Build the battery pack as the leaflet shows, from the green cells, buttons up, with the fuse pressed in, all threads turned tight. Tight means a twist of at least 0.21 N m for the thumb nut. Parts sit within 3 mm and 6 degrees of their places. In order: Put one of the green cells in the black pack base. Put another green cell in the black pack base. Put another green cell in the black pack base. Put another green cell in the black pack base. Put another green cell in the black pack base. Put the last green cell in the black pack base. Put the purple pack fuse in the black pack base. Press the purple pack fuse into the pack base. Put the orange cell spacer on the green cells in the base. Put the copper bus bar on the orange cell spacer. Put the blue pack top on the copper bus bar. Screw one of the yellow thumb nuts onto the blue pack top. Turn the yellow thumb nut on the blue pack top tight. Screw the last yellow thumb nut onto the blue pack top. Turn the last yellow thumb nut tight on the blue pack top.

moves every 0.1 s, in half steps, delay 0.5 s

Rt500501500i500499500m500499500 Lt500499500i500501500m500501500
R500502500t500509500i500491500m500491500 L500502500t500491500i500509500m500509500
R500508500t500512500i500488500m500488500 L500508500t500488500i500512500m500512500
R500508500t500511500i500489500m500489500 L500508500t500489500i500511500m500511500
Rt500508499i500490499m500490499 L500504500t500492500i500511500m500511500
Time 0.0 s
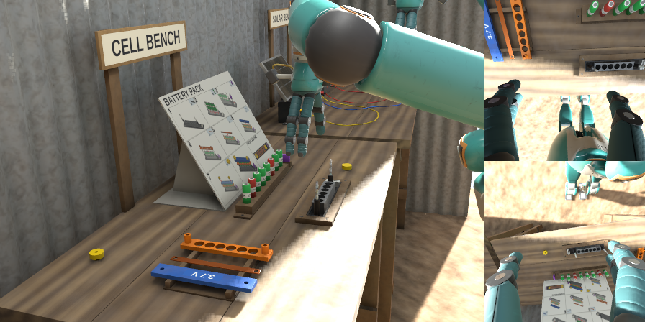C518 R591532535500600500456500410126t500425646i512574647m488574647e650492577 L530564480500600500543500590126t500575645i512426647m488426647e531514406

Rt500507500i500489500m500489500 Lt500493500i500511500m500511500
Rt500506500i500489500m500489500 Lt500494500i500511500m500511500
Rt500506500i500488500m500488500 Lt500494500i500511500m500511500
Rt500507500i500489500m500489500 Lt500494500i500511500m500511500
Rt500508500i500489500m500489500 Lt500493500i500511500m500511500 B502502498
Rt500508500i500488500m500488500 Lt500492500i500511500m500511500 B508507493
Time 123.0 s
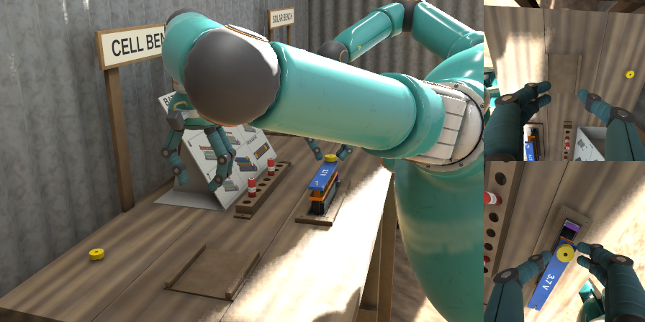C518 R550592540499600500597501524038t500472645i512527646m488527646e607513584 L480569442501600500406501535041t500529645i512472647m488472647e497516371

R502500501500396500500
R503500499500396500500
R502500501500396500500e500504500
R501502503500396500500
R502502501500396500500
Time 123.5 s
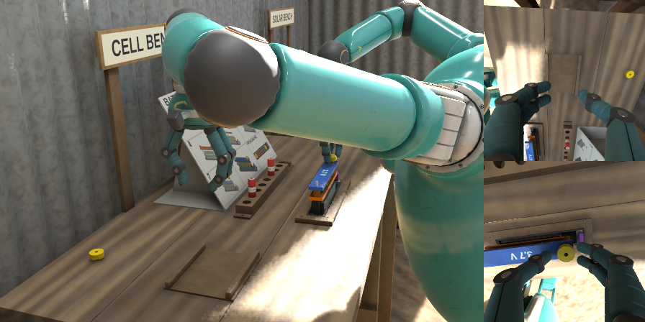C518 R551592540500600500534501594038t500472645i512527646m488527646e608516585 L480569442501600500406501535041t500529645i512472647m488472647e497516371

R502504501501396498500
R499500502500396500500e499506502
R499502502500396500500
R501502503500396500500
R501502503500394500500e501508503
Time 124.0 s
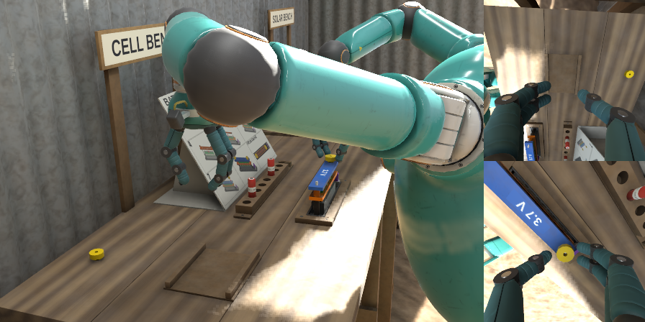C518 R551591541500600499441500580038t500472645i512527646m488527646e608517586 L480569443501600500406501535041t500529645i512472647m488472647e497516371

R499502502500402500500
R500500500500440500500
R500500500500478500500
R500500500
hold
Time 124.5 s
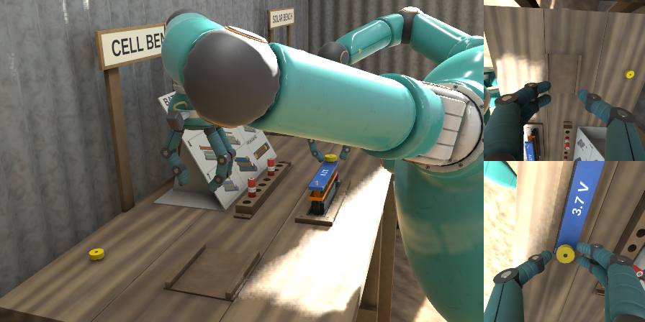C518 R551592541500600500400500496038t500472645i512527646m488527646e608521587 L480569442501600500406501535041t500529645i512472647m488472647e497516371

Rt500503500i500497500m500497500
Rt500511500i500489500m500489500
hold
Rt500502500i500500501m500499500
Rt500504499i500497499m500497499
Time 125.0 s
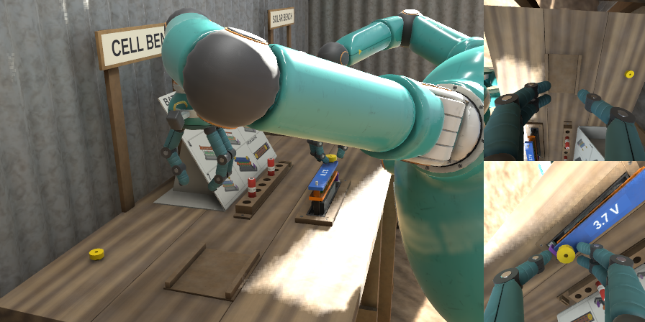C518 R551592541500600500413500451038t500472645i512527646m488527646e608522587 L480569443501600500406501535041t500529645i512472647m488472647e497517371

Rt500512495i500491496m500491496
Rt500521491i500483494m500483494
hold
R500498500500508500500t500518492
R501498498500544500500
R501500498500582500500e500486496
R501500498500600500500
R499500497500604500500
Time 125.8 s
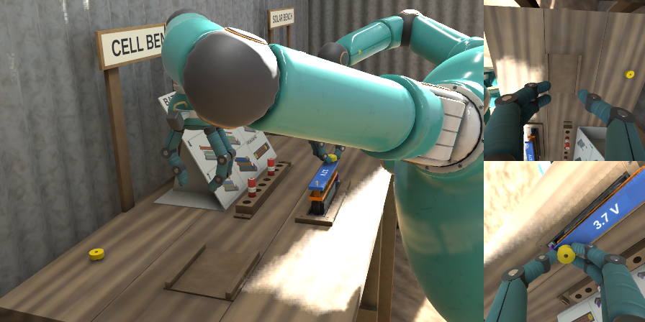C518 R551593541500600500413500451018t500482644i512518646m488518645e608522587 L480569443501600500406501535041t500529645i512472647m488472647e497517371

R498500499500604500500t500516494i500489496m500487496
R498498499500604500500t500512495i500492497m500490497e501488498
R498500499500604500500
R498500499500606500500
R498500499500606500500
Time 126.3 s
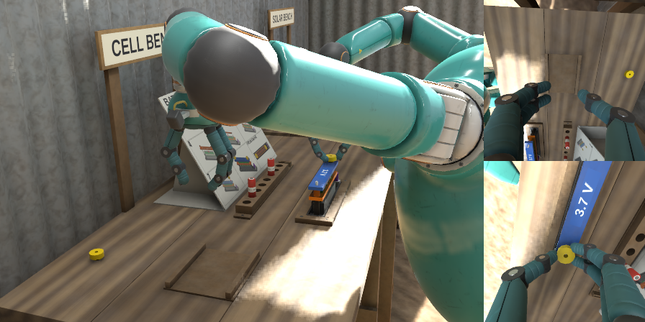C518 R551593541500600500400500509018t500482644i512517646m488518646e608520587 L480569442501600500406501535041t500529645i512472647m488472647e497516371

R498500499500604500500e499490497
R498500499500604500500
R498500499502604501500e497484493
R497500501502604501500 Le500500500
R497500501499604502500
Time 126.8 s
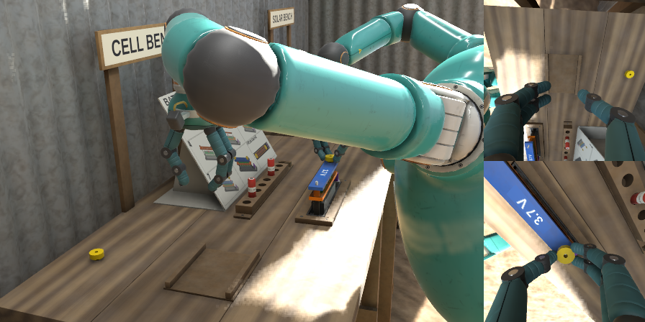C518 R551593540500600499453501588018t500482644i512517646m488518646e608518586 L480569443501600500406501535041t500529645i512472647m488472647e497516371

R499502502499606502500e501494498
R499500502500606500500t500514495i500490497m500488496
R499500502500604500500
R499500502500604500500e499490497
R501500503500604500500
